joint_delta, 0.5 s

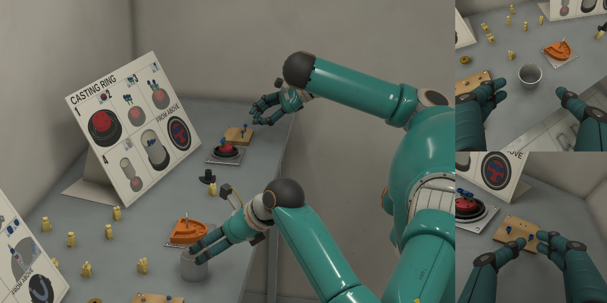R joints 140 20 121 120 134 92 128, 558 -462 914, 84 5 -53, 27 -90 33, 15, tips 0 -16 145, 12 16 147, -12 16 147. L joints 31 79 26 130 -96 76 -74, 492 300 946, 61 -35 -71, -50 -87 0, 80, tips 0 49 145, 12 -48 146, -12 -48 146. Torso joints 346. Base. Camera 193 1479 1706, 21 -89 -42, -97 -23 0

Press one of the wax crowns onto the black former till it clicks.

R487497516478518484501501t500500500i500500500m500500500 L501501499500500500500501t500500500i500500500m500500500 B500500500
